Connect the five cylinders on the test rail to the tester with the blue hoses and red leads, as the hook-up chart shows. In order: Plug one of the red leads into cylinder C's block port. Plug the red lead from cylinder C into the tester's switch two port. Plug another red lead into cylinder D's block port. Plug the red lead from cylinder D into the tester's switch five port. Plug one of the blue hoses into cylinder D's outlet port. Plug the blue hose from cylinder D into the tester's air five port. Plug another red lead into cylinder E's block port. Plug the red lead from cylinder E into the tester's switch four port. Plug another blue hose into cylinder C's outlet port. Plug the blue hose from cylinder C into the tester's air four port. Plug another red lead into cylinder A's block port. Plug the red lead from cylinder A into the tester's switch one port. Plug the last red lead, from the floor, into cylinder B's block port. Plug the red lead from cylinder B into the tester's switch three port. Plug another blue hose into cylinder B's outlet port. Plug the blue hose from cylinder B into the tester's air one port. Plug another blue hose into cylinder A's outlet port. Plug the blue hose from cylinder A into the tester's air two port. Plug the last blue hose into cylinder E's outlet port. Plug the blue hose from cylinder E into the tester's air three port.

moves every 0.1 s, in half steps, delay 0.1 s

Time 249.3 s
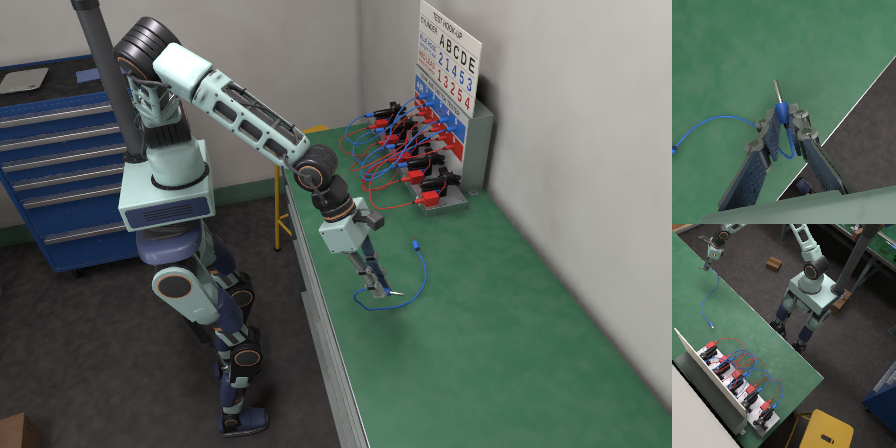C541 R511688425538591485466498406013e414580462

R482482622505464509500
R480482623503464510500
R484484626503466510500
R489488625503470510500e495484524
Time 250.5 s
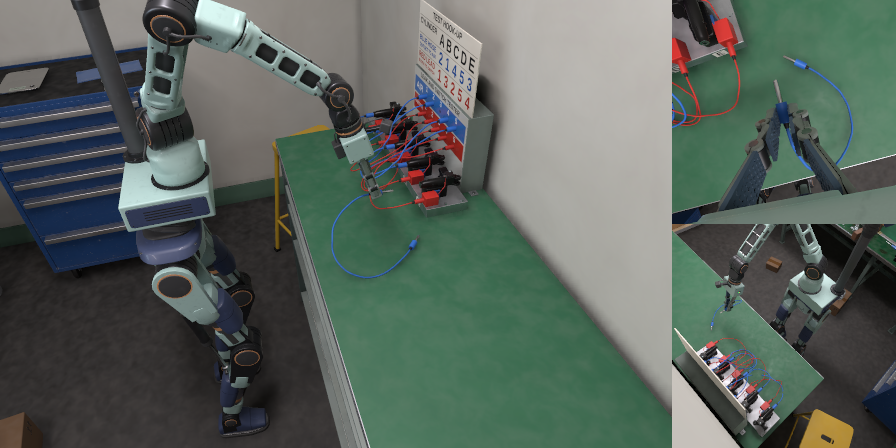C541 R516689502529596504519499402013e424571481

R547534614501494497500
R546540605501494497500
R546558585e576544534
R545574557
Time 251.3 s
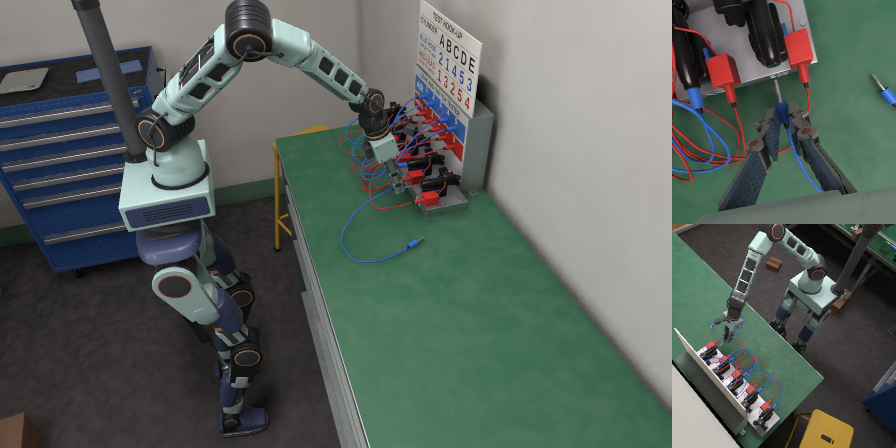C541 R533711533530595506523499403013e454587496

hold
hold
hold
hold
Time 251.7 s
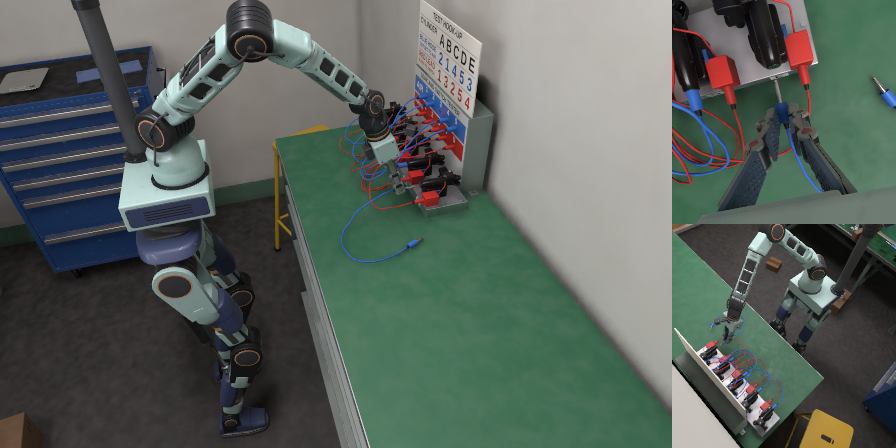C541 R533711533530595506523499403013e454587496

hold
R510496497499500505500
R517494497497500511500
R518496499499500510500
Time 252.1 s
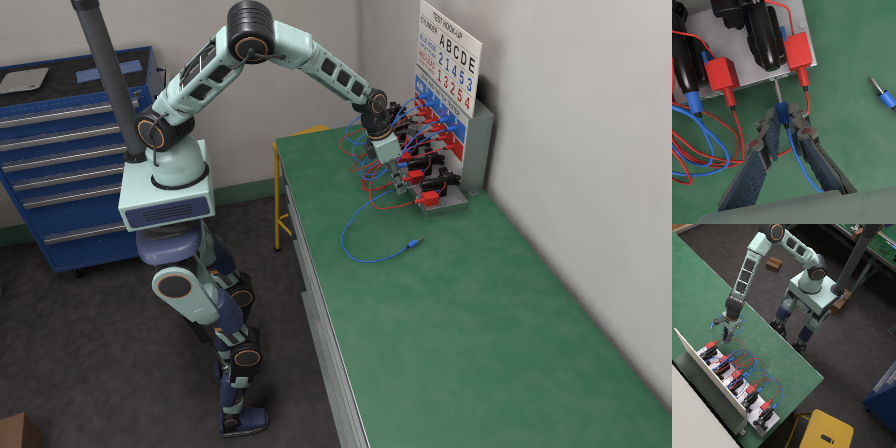C541 R534710532527596505523499403013e454588496

R518500503
R515500505
R512500505
hold
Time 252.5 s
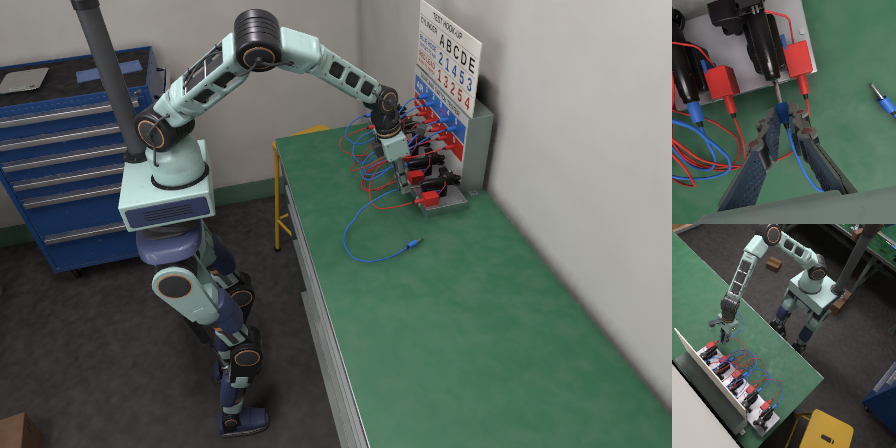C541 R537710533523597505523500403013e458592495

hold
R503498501
R496498500
R495500499
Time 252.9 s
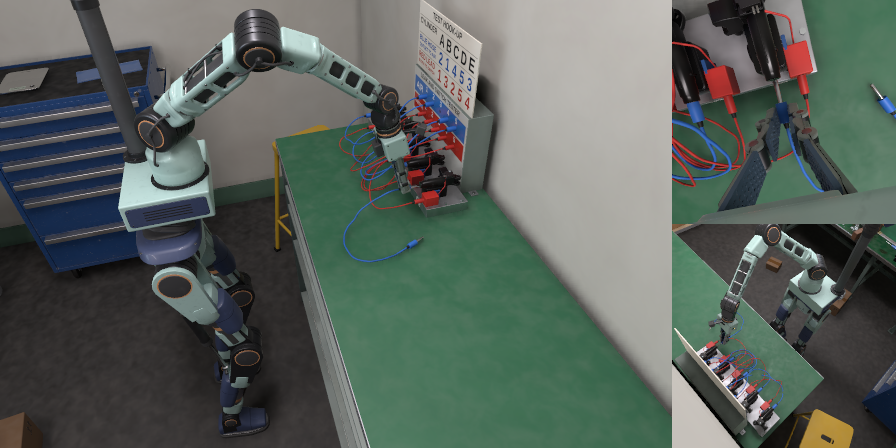C541 R537710533524597505523500403013e457591495

hold
hold
hold
R500500500499502498500
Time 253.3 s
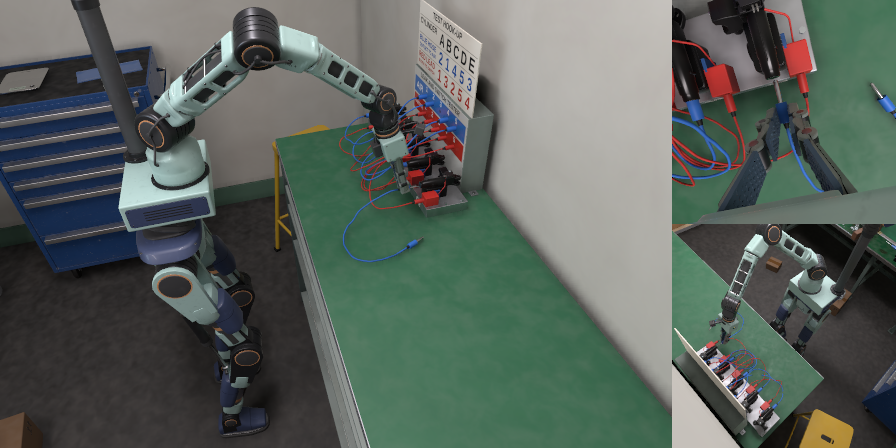C541 R537710533524597505523500403013e457591495

R500500500500502496500
R501500502
R504498502
R507498503
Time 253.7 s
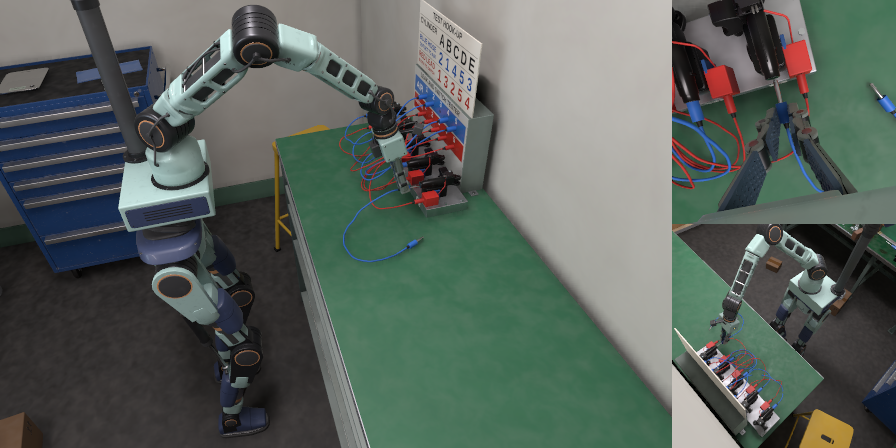C541 R537710533527596505522499403013e456590496

R509500504
hold
hold
hold
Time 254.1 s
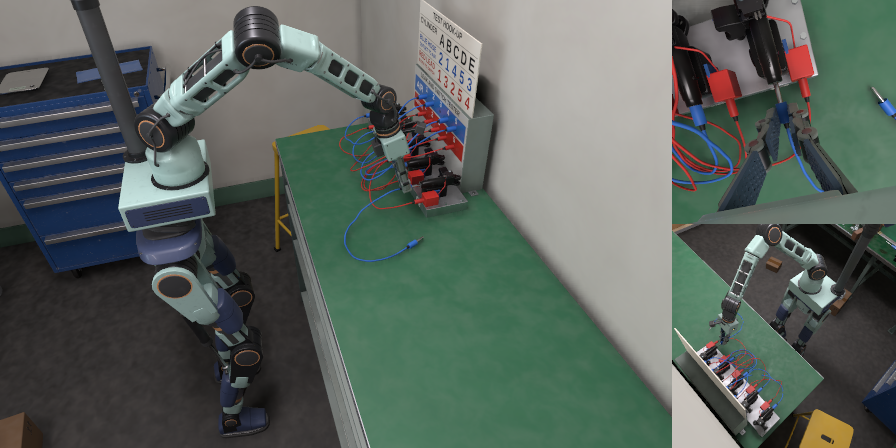C541 R538710533526596505523499403013e457591496

hold
hold
R508500502502500499500
R517500506
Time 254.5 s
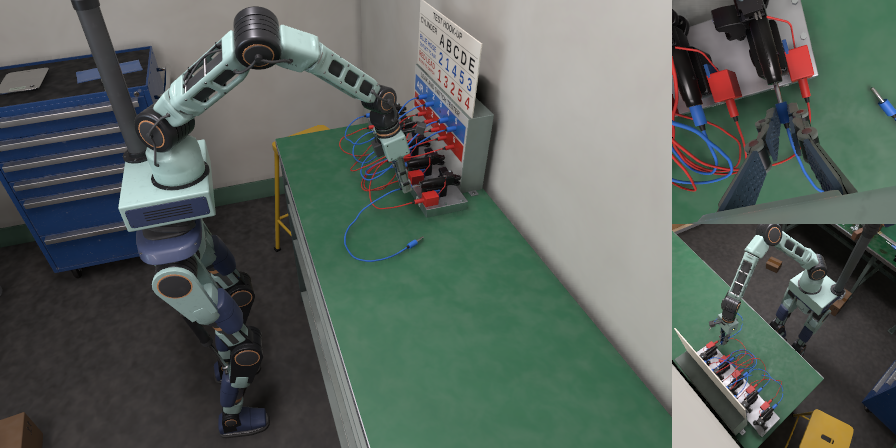C541 R539710533527596506523500403013e457591496

R521500508
R521498508
R523498507
R526498508
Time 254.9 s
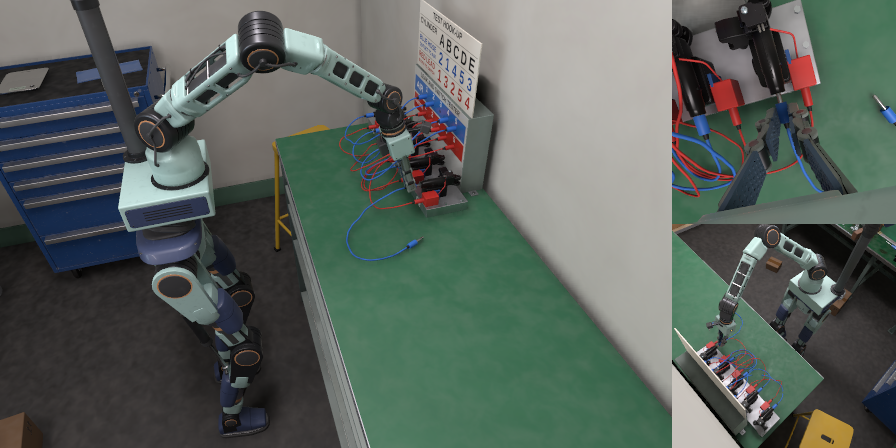C541 R541710534526596506522500403013e459593496

R531498509
R531498509
R523498507
R520498507
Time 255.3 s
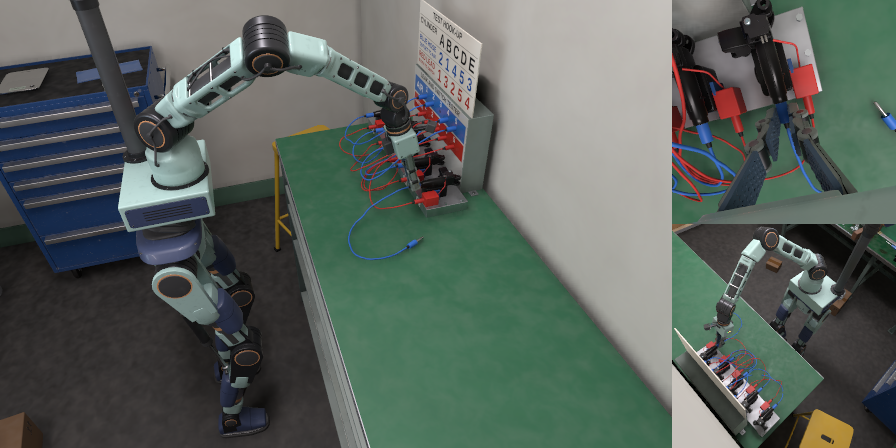C541 R544710535525597505523500403013e461596497

hold
hold
R523498507
R526498508
hold
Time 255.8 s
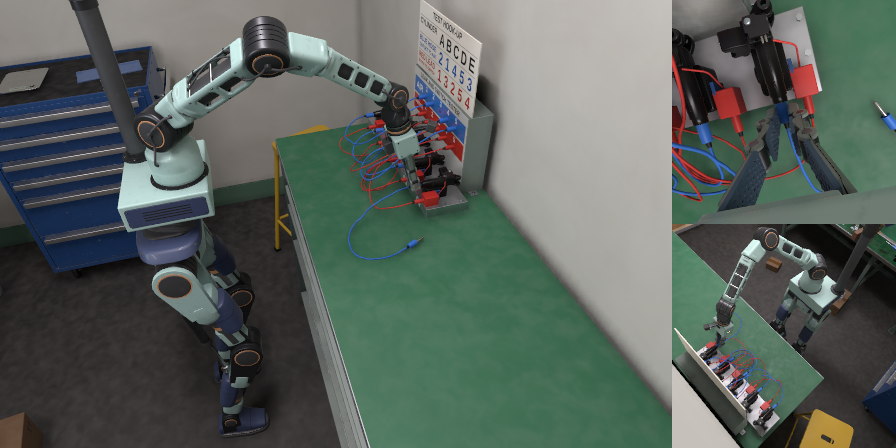C541 R544710535524597505523500403013e462596497

hold
R511500503e493494492
R496502498e487486489
R493502497
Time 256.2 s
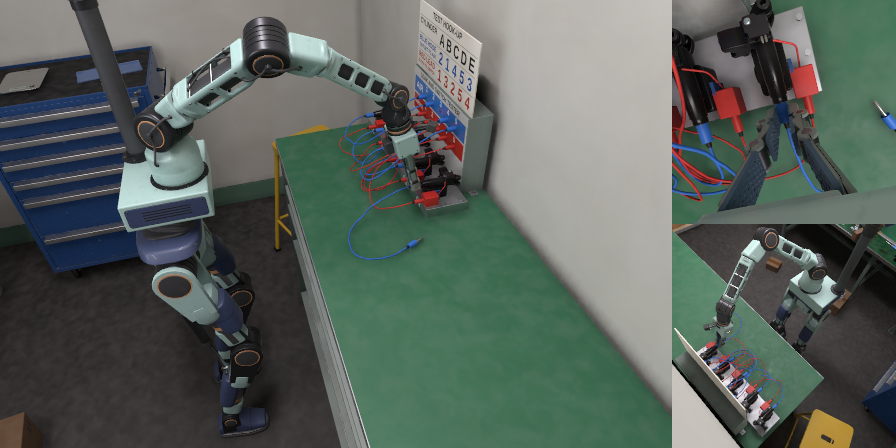C541 R544710535526596506523500403013e460595496

hold
hold
R495500499500500500510
R495500499500500500507
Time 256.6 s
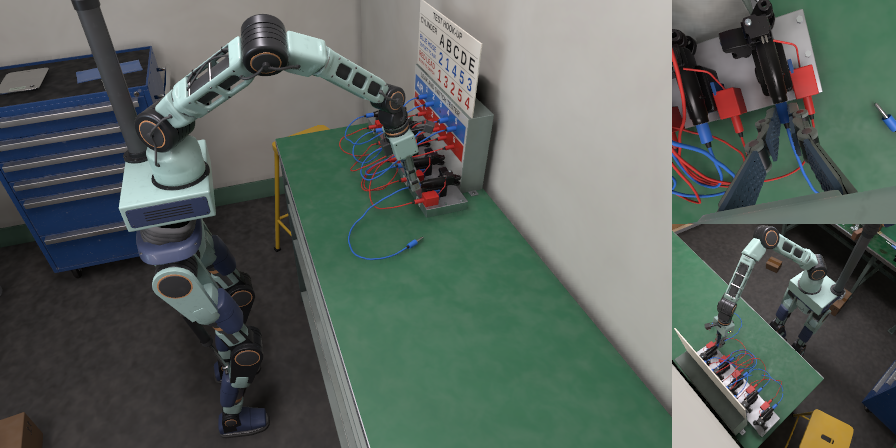C541 R544710535528596506523500403014e460594496

hold
R499500498
hold
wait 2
R493478500500500500496
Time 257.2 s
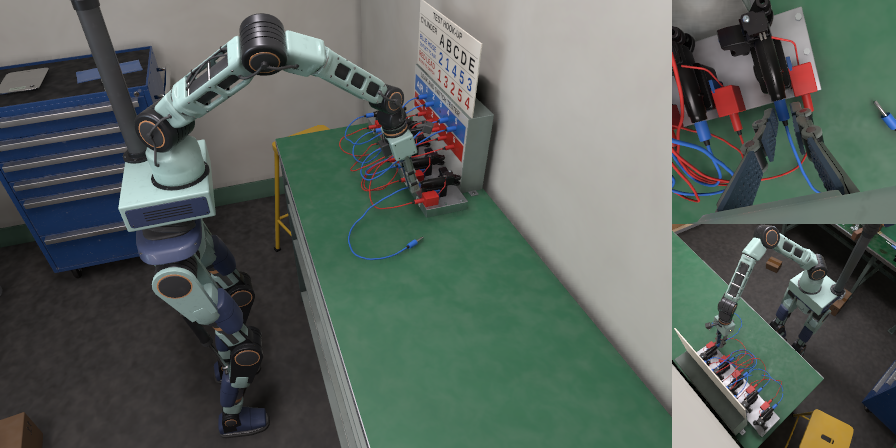C541 R543710534528596506523500403021e459594496

R481456495
R463434480501498495500
R450434460503494489504
R467470422502484492500
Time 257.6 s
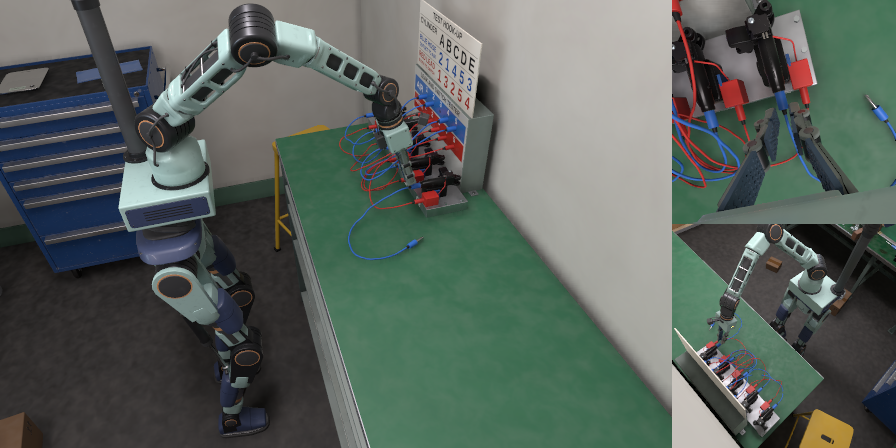C541 R538699531531595507524500403017e448583492

R495520394501474497500e477528402
R513550381501470502500
R513552381501472502500
R511550389502474499500
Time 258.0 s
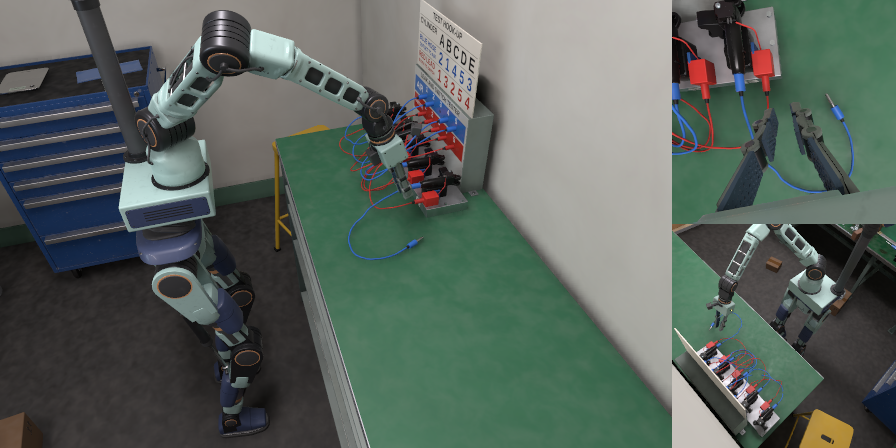C541 R536703508531594513542499409021e445593471

R511552401500476500500
R506550436500484500500
R503542470499492498500
R500522493
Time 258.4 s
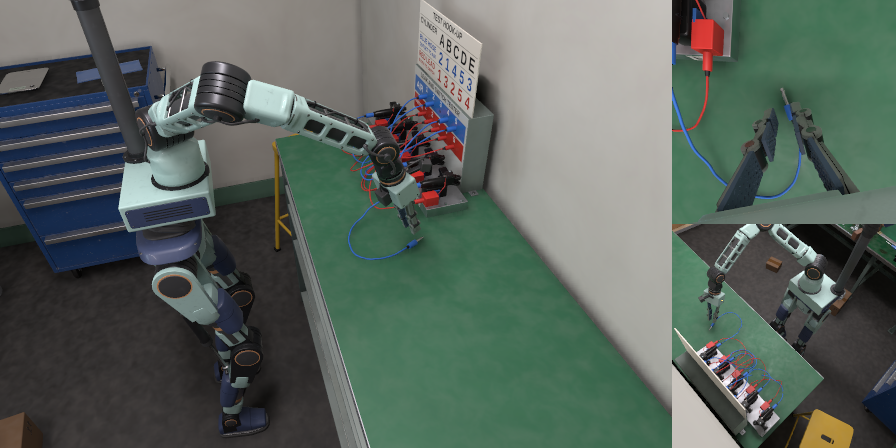C541 R537714491528594519555501416021e444605459

R499508498
hold
hold
R501522502500492500500
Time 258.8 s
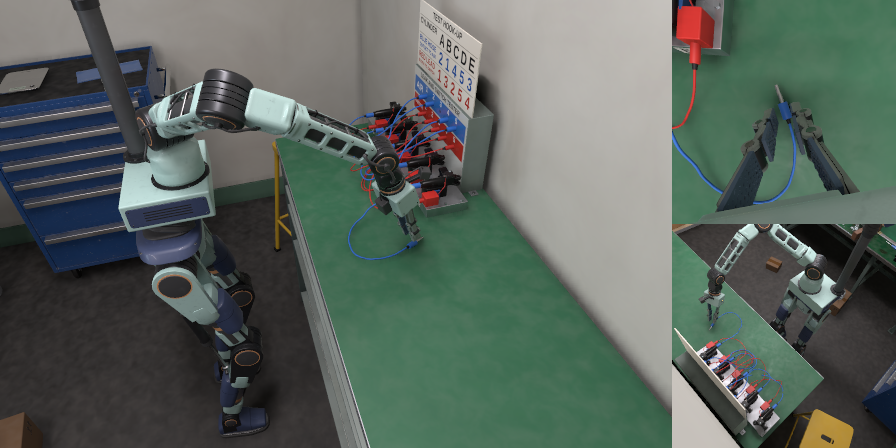C541 R537716490528594518555500417021e444605459

R502544503501484502500e513546483
R501546502501486502500e514544485
R500536500e510526494
R500520500e504510500
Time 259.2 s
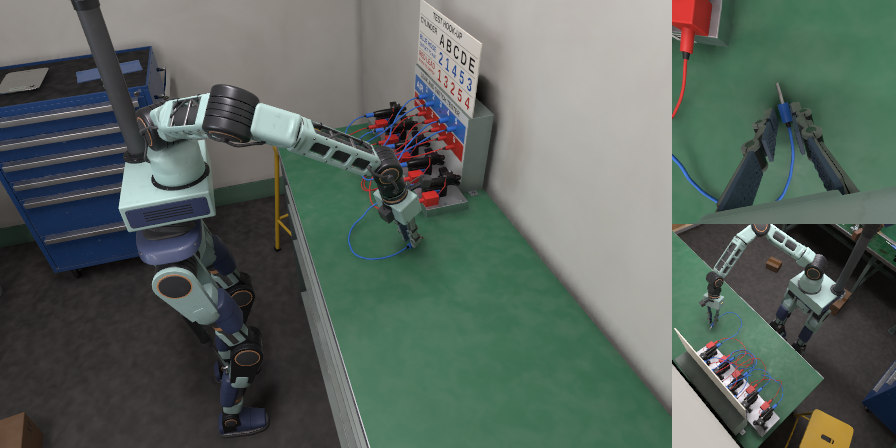C541 R537724490526594521562501422021e447612457

Re503504501
hold
R501500502500500500479
hold
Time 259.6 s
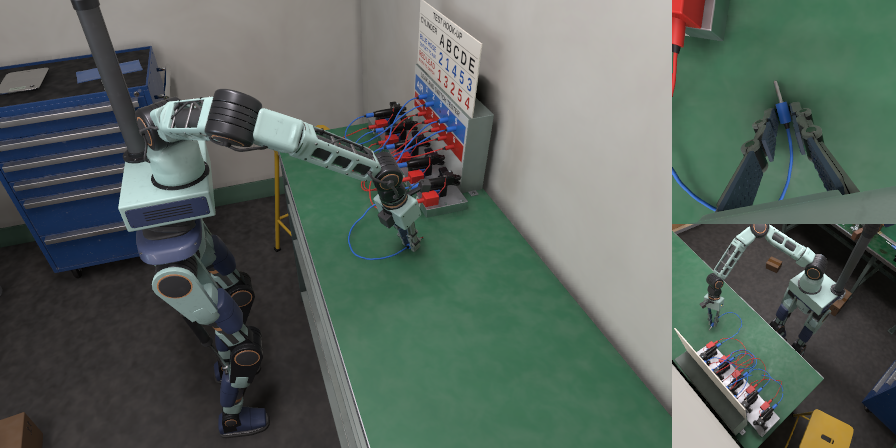C541 R537726490526594521562500422021e447614457

hold
hold
hold
hold
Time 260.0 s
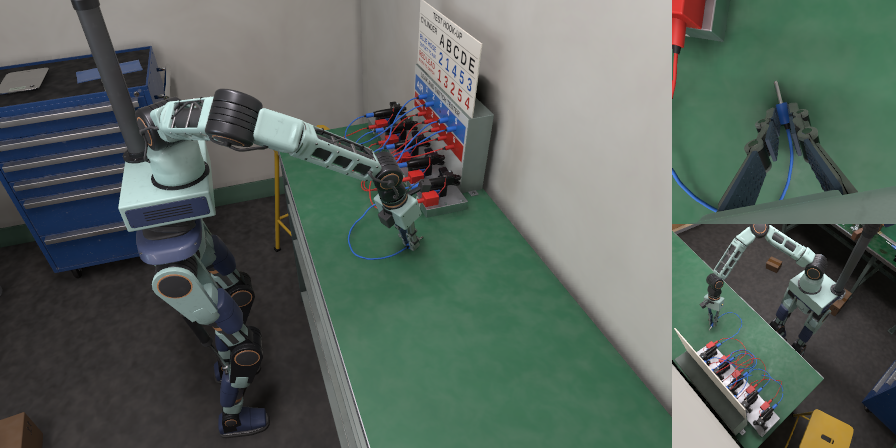C541 R538726491526594521562500422014e447614457

hold
hold
R497478507
R494456517
R490438546499506498500
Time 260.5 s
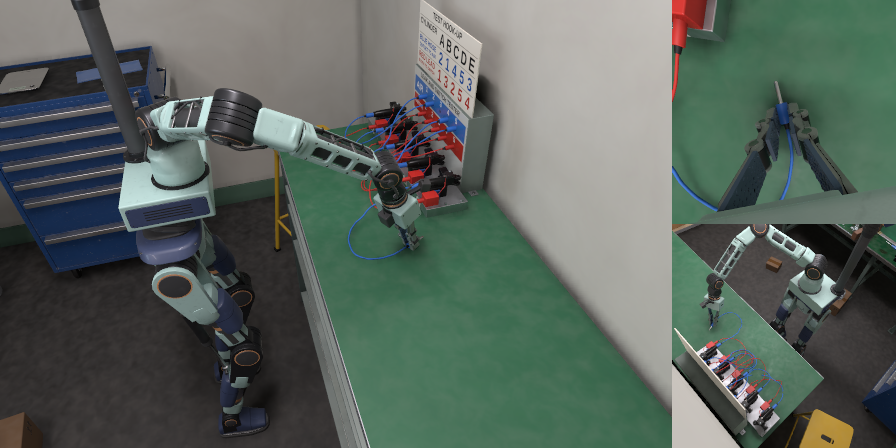C541 R537724491526594521562500422014e447612457

R486434574498510501500e493432544
R482434595498512501500
R480438603500514500500
R481440609500516500500
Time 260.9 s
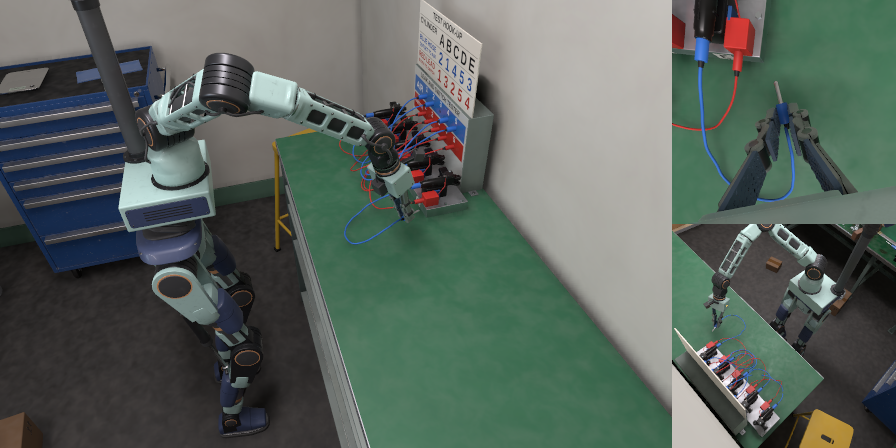C541 R535710506528594518557499418014e445598466

R478442608501516502500
R480442607501514502500e494448571
R480442607503514501500e491454571
R481440609502516499500e488458574
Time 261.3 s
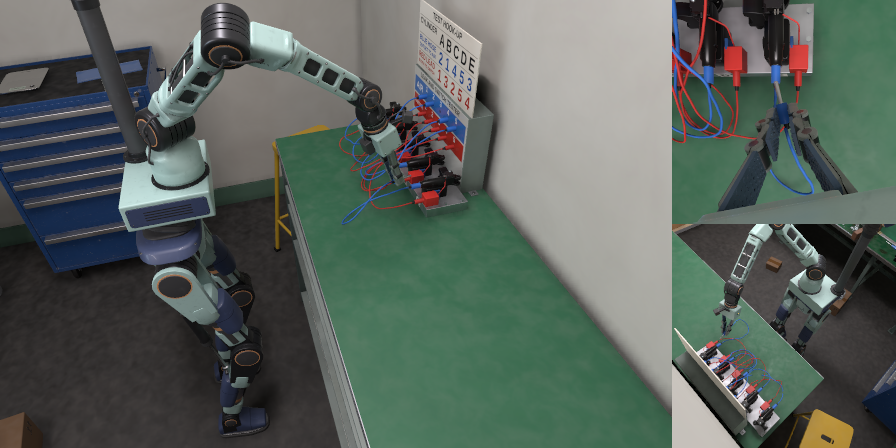C541 R530695533531594515545499411014e444581488

R481442609500516500500
R485444607500514500500
R495444610500514500500
R517448611500514500500
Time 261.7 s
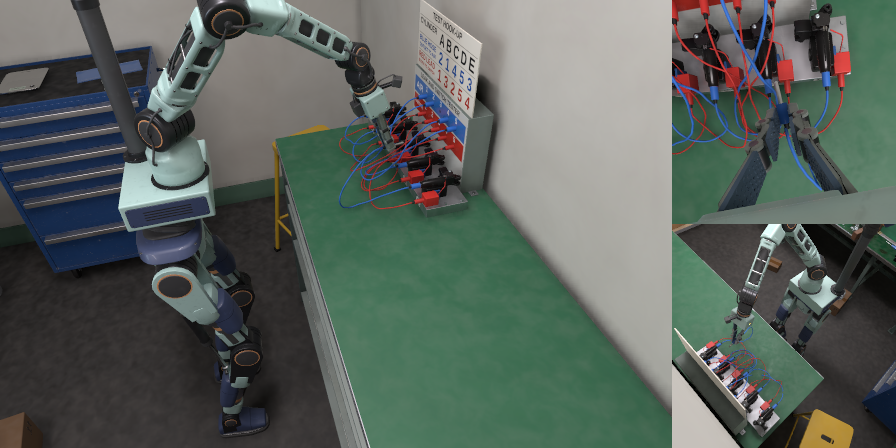C541 R527684554533594512536499407014e442575501

R542458605500512500500
R570472591502510499500e560548558
R589486580502508499500e570566556
R593510563501506497500e569574557
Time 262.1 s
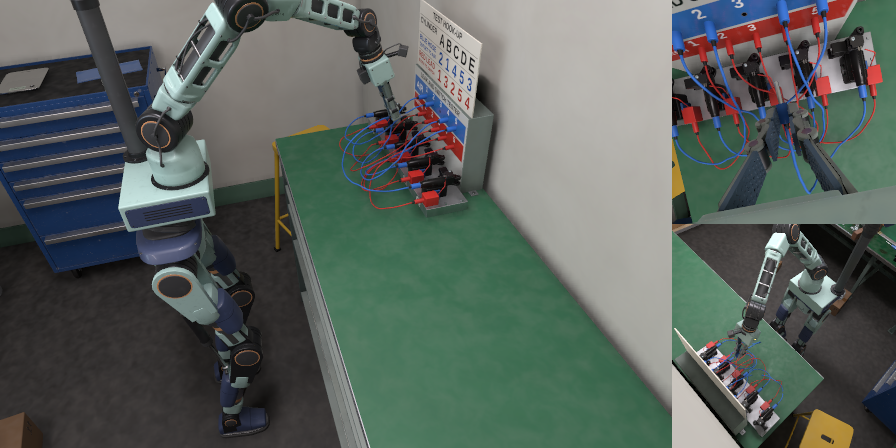C541 R538674578533594508526499403014e455584519

R584528550
R560536530
R535534512
R514522501
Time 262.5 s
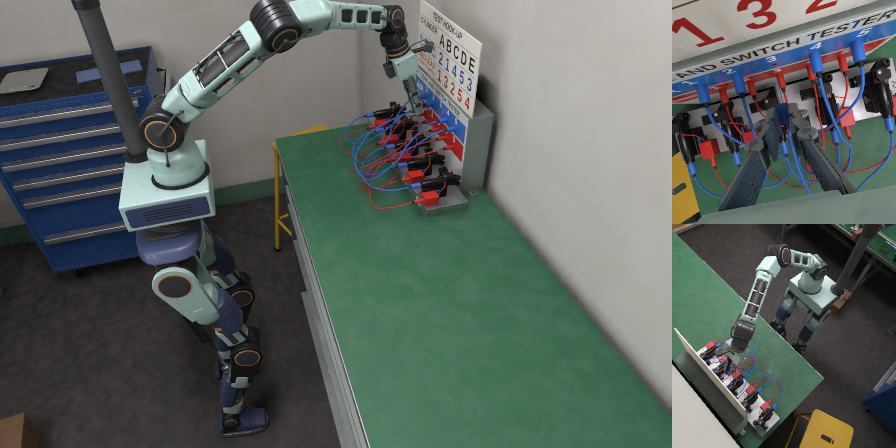C541 R553680588533594507524499403014e464597528

hold
hold
hold
hold
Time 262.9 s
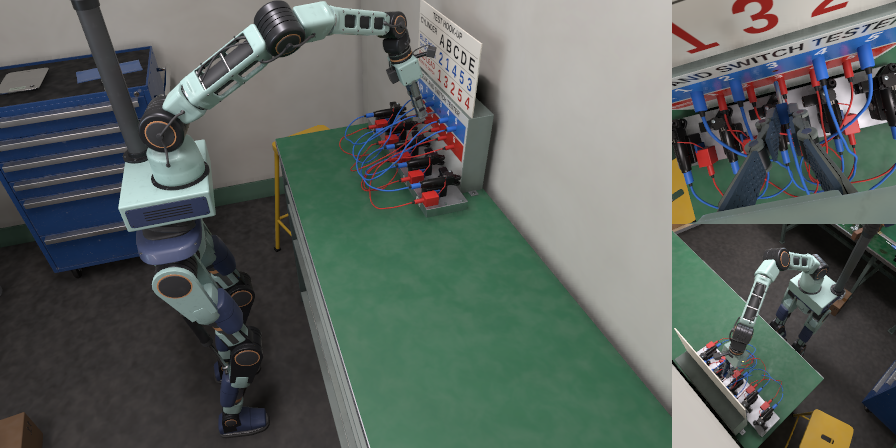C541 R554682588534594508524499403014e464597528

R500500500500502500500
hold
hold
R505498497501500502500
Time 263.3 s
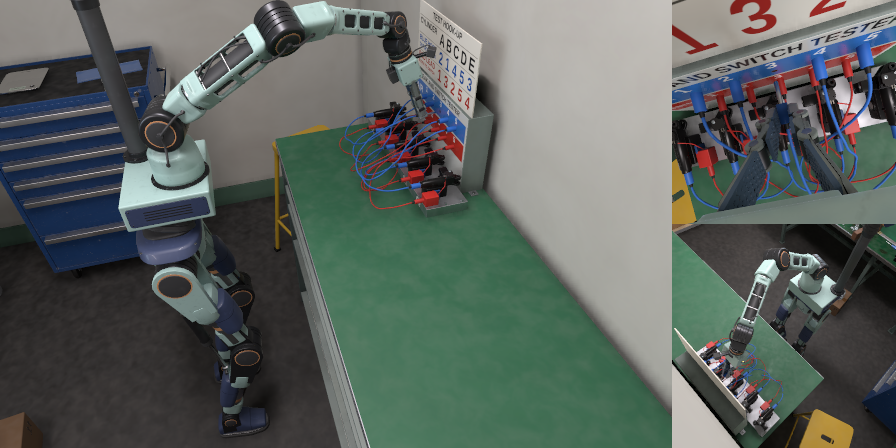C541 R554682588534594507523499403014e464597528

R509496495
R513498499
R516498504
R516500504
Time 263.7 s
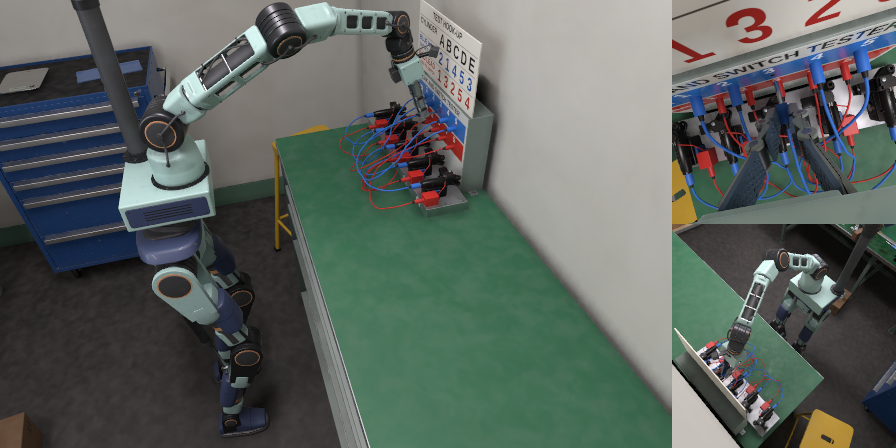C541 R556681587533594508523500403014e465599528

R513500502
hold
hold
R502500499
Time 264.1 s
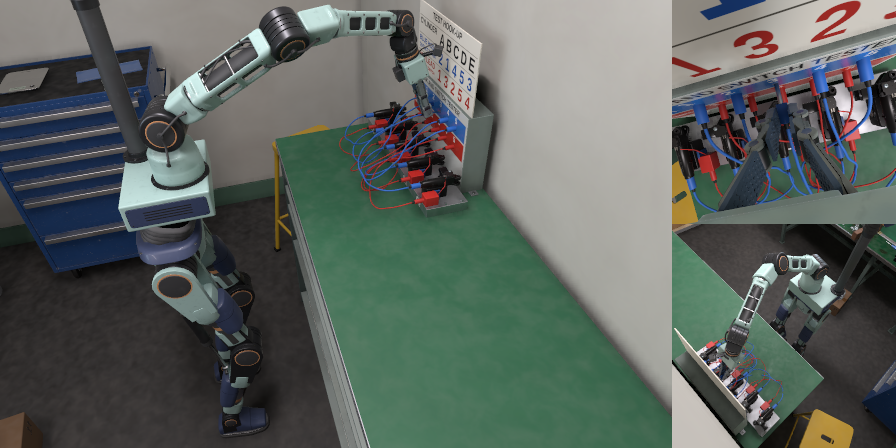C541 R558681588534594508523500403014e466601530

hold
hold
hold
R510500501
R517498506
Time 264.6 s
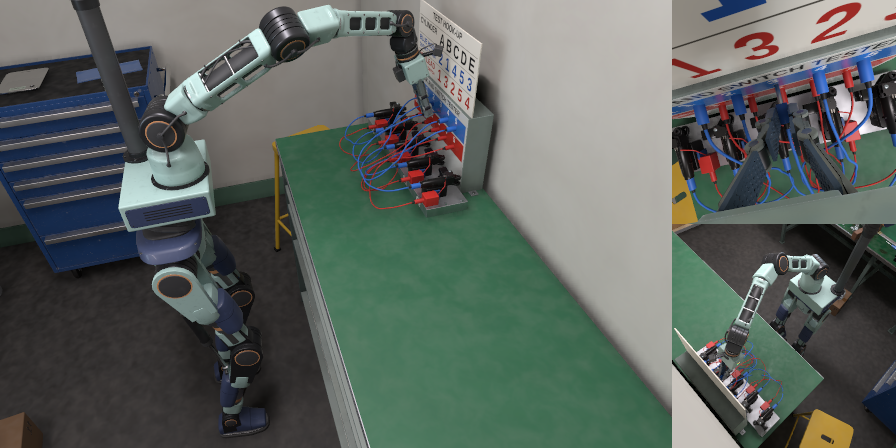C541 R559681588533594508524500403014e467602530

R522498506501502497500
R522498506
R525498506501500497500
R525496506
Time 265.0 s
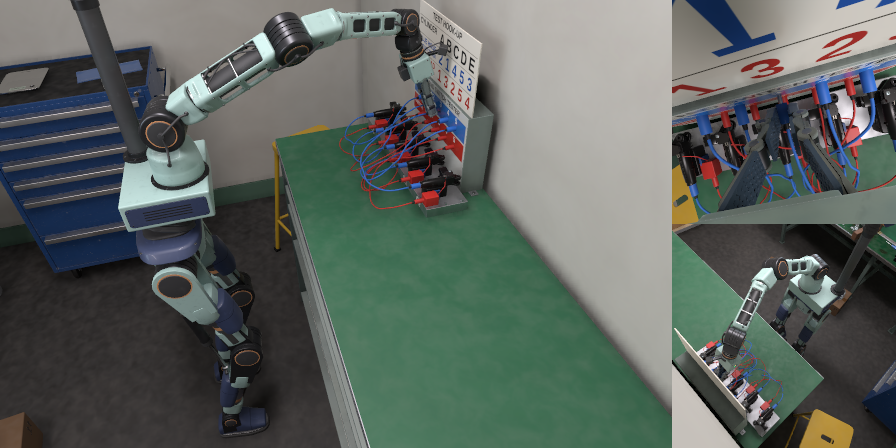C541 R562681589533594508523500403014e468605533

R527498507
R529498506
R524498505
hold
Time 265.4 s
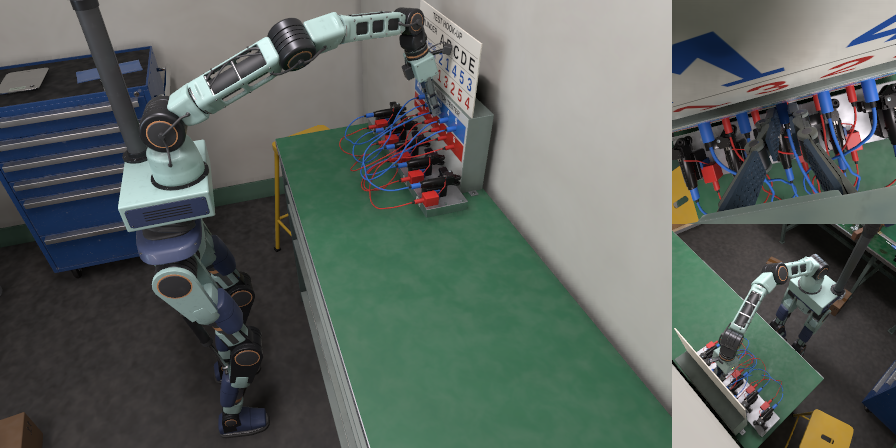C541 R565681590532594507523500403014e470610536

R516498504
hold
hold
hold
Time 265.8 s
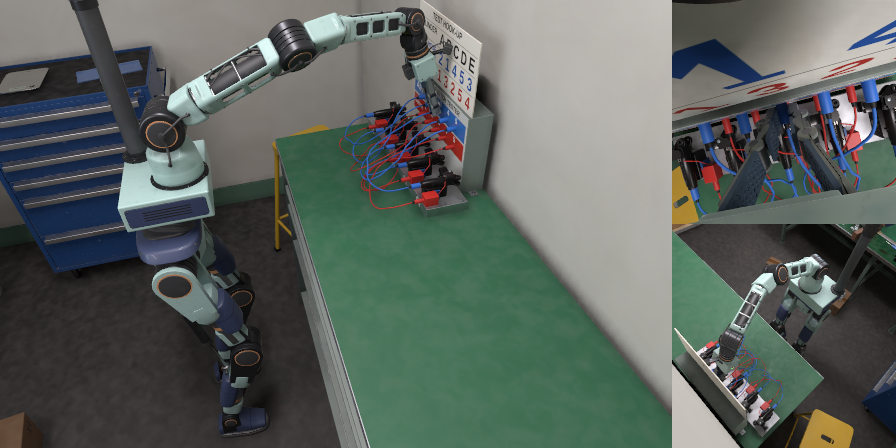C541 R565681590532594507523500403014e470610536

hold
hold
hold
hold
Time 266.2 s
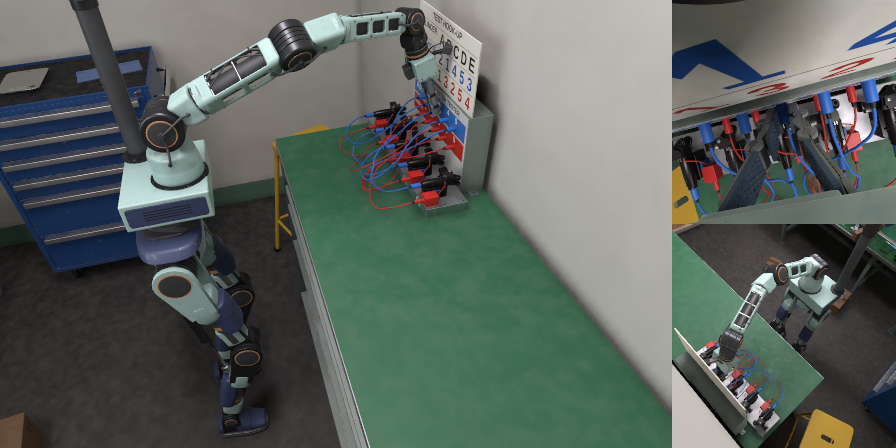C541 R565681590532594507523499403014e470610536

hold
hold
R507498500
R496500498
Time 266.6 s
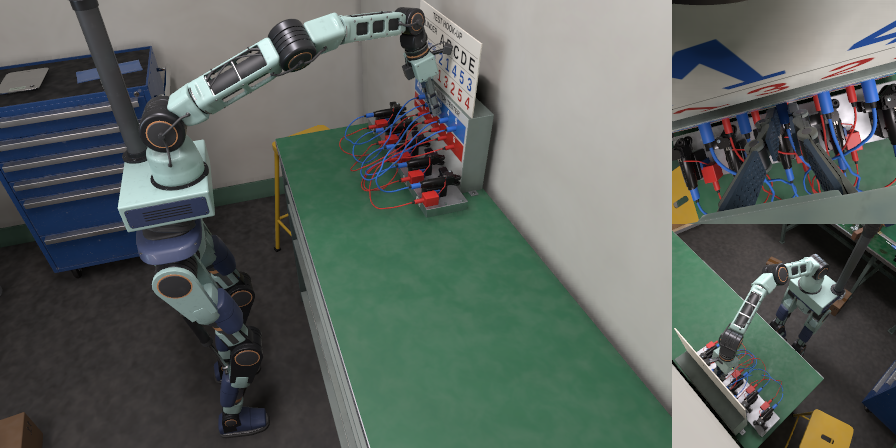C541 R565681590532594507523499403014e470610536

R493500497
hold
hold
hold
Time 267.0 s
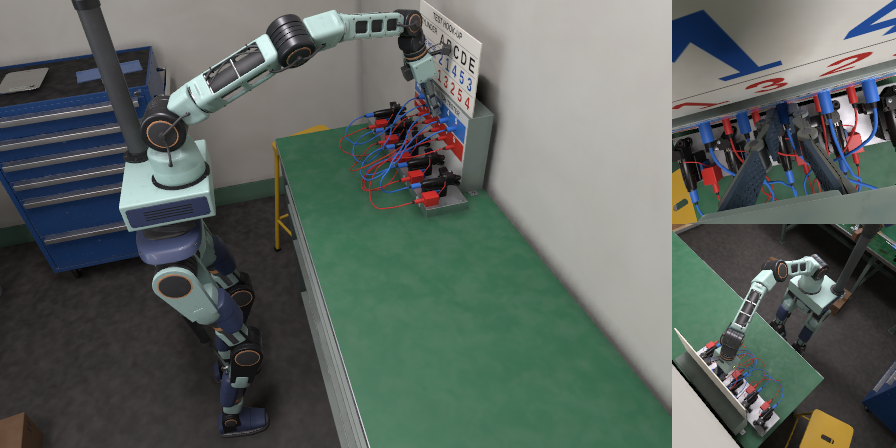C541 R565681590535593508523500403014e469607534

hold
R499498498500500500500
hold
hold
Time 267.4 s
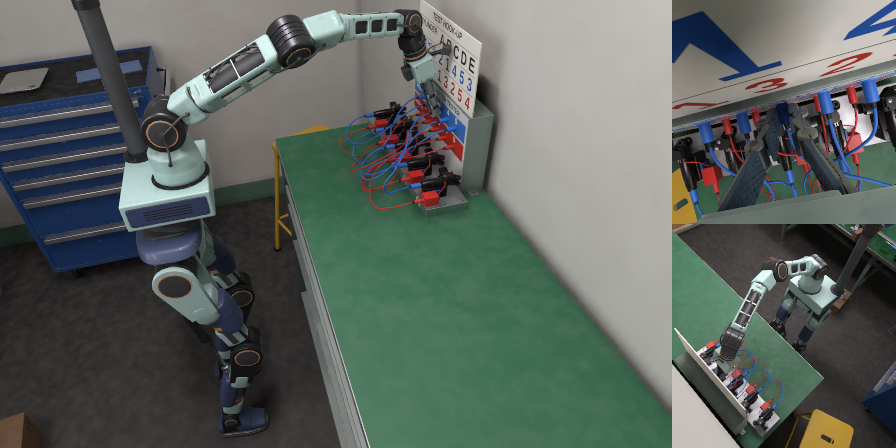C541 R565681590534594508524500403014e469607534

hold
R500500500
hold
hold
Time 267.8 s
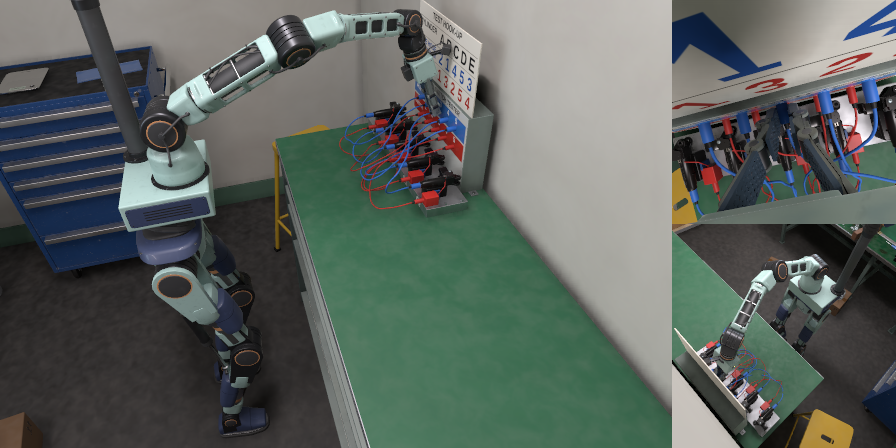C541 R565681590534594508524500403014e469607534

hold
R500500500500500500510
hold
hold
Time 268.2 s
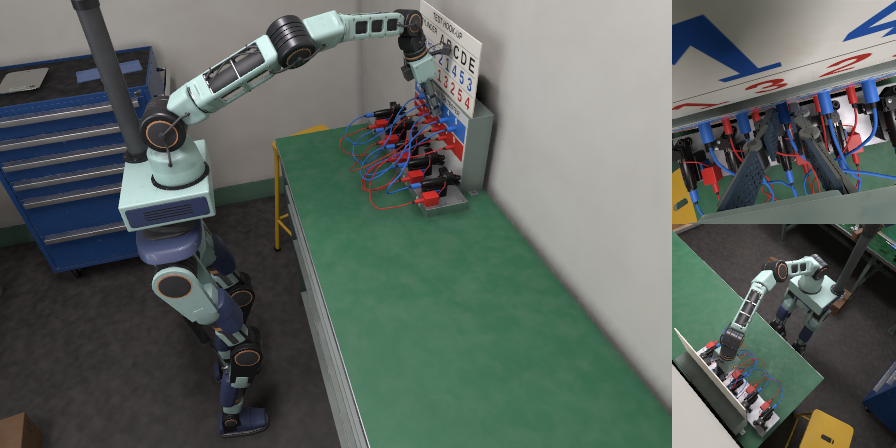C541 R565681590534594508524500403022e469607534

hold
hold
hold
hold
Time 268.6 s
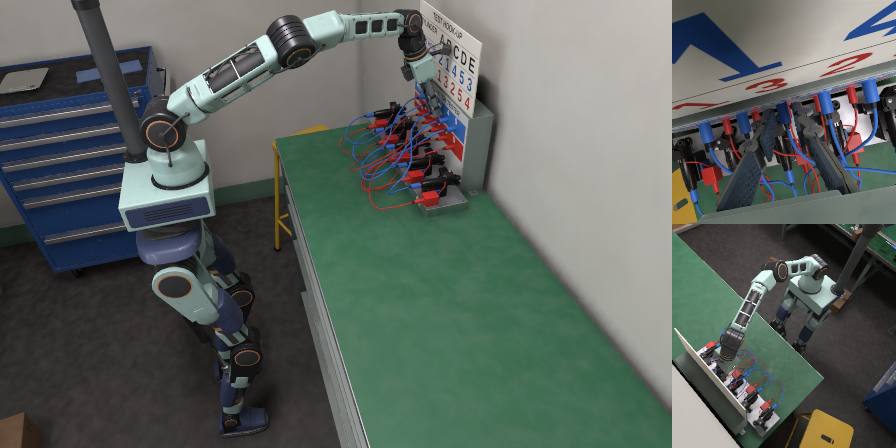C541 R565681590534594508524500403024e469607534

hold
R497500499
hold
hold
hold
